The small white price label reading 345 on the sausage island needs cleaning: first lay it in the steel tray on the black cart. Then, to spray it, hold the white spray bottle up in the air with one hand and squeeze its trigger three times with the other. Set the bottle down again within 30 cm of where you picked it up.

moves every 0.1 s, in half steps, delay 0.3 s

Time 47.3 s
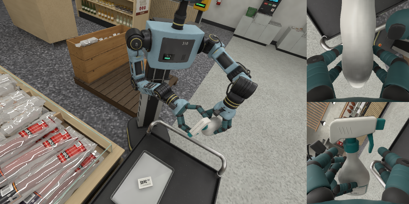C544 R564614348567510426453583469077t519454631i519547631m481545631r481453631e498646450 L590625355490599493444500583048t519532630i519467631m481467631r481532631e633593421

R474496531e478500523 L505456456472482522500
R487496517e489500510 L506454452469480525500
Re496500501 L505464448469476527500
L505476446467476527500
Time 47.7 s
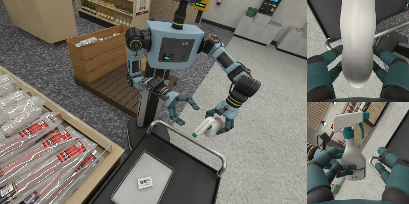C544 R556613357567510426453583469077t519454631i519547631m481545631r481454631e491646458 L590621351485598485440502580048t519532630i519467631m481467631r481532631e635593422

L503494445467476527500
L503506445464476528500
L505514448466476529500
L505520448466476529500
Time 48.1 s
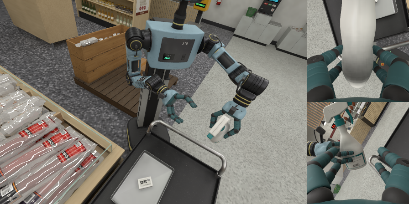C544 R554613359567510427453583469077t519454631i519547631m481545631r481454631e489646460 L591616342474591468430506571048t519532630i519467631m481467631r481532631e637594424

L505528448465476526500
L505542448465476526500
L503558447465476526500
L503574447464476528500
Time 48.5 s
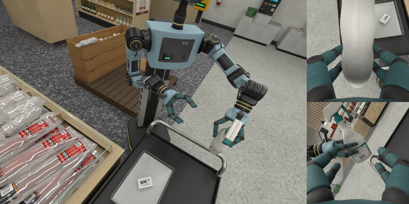C544 R554613359567510427453583469077t519454631i519547631m481545631r481454631e489646460 L592618332467579448421506560048t519532630i519467631m481467631r481532631e639601427

L503590447467478527500
L504604451467478525500
L500608465475482518500
L501606480482488514500
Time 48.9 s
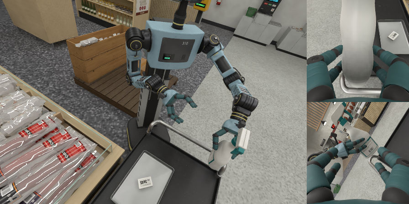C544 R554613359567510427453583469077t519454631i519547631m481545631r481454631e489646460 L592627322465563431413504549048t519532630i519467631m481467631r481532631e637609431

L498590493
L498574501
L499554504
L499542506498498500500
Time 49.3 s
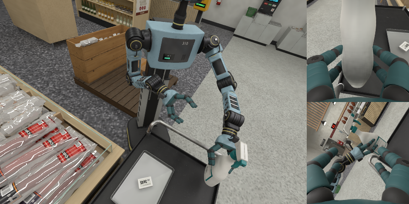C544 R554613359567510427453583469077t519454631i519547631m481545631r481454631e489646460 L593644314466548419408500539048t519532630i519467631m481467631r481532631e632618434

L499532506
L499524504
L499512504
L499504504
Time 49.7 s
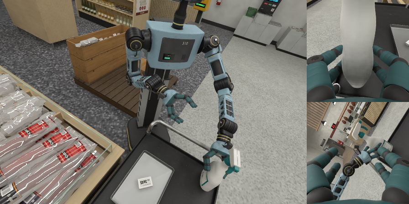C544 R554613359567510427453583469077t519454631i519547631m481545631r481454631e489646460 L593655314466545418408499538048t519532630i519467631m481467631r481532631e629621434

hold
hold
hold
hold
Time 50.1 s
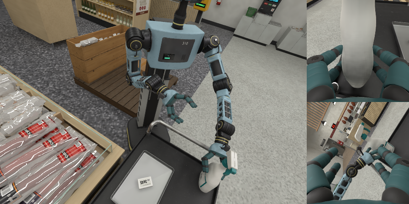C544 R554613359567510427454583469077t519454631i519547631m481545631r481454631e489646460 L593658314466545418407500538048t519532630i519468631m481467631r481532631e628621434

L497496503
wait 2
L495498503t500480495i500532489m500534487r500469490
Lt500493499i500511498m500512498r500489498
Lt500501500i500499500m500499500r500501500
Lt500503500i500497500m500497500r500503500
Lt500505500i500496500m500496500r500505500
Lt500517500i500484500m500484500r500518500
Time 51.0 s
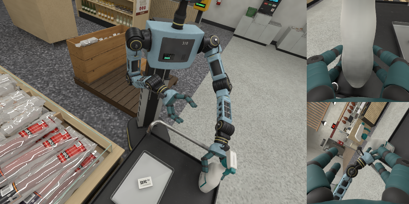C544 R554613359567510427454583469077t519454631i519547631m481545631r481454631e489646460 L593659314466545417407500538050t519533630i519467631m481466631r481533631e627621434

Li500483500m500483500r500516500
Lt500511500i500488500m500489500r500512500
Li500496500r500504500
Lr500501500
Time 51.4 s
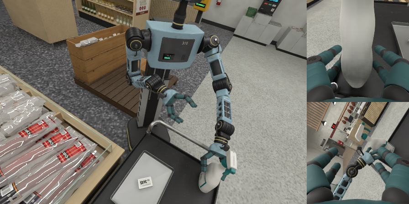C544 R554613359567510427454583469077t519454631i519547631m481545631r481454631e489646460 L592658314466545417407500538070t519544631i519457631m481457631r481543631e627621434

L501498504t500503501i500497500m500498500r500503500
L505492514
L508484525t500502500i500498500
L515474539
L522464553
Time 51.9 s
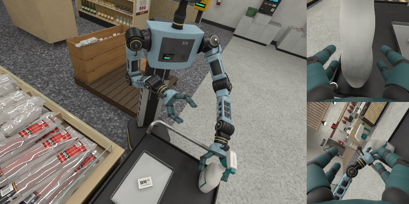C544 R554613359567510427454583469077t519454631i519547631m481545631r481454631e489646460 L593658314466545417407500538087t519552631i519448631m481449631r481551631e627621434

L527450566
L529438575
L531430582
L531424582
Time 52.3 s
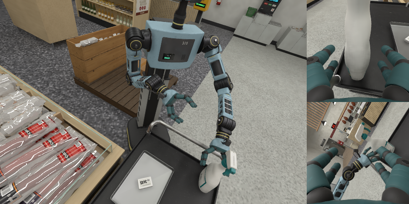C544 R554613359567510427454583469077t519454631i519547631m481545631r481454631e489646459 L595655320466545417407500538090t519553631i519447631m481448631r481552631e632623438

L530426580
L527432573
L522442559500502500500
L517454548
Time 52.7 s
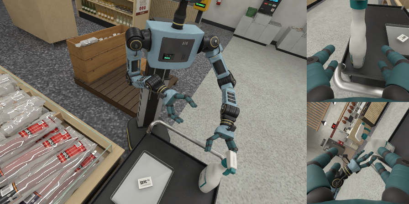C544 R554613359567510427454583469077t519454631i519547631m481545631r481454631e489646459 L600644332467545417407500537090t519553631i519447631m481448631r481552631e642624449

L509470531
L504484517
hold
hold
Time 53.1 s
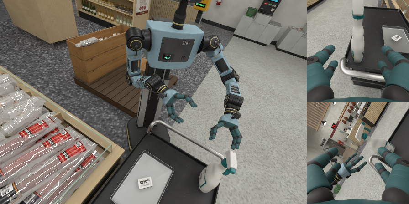C544 R554613359567510427454583469077t519454631i519547631m481545631r481454631e489646459 L604635342467545417407500538090t519553631i519447631m481448631r481552631e650621457

hold
hold
hold
hold
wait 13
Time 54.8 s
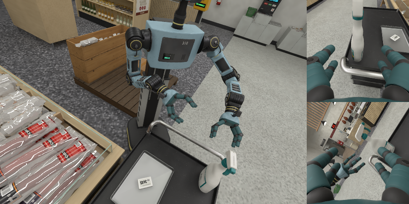C544 R554613359567510427454583469077t519454631i519547631m481545631r481454631e489646459 L605634343466545418408500538090t519553631i519447631m481448631r481552631e651620459

done
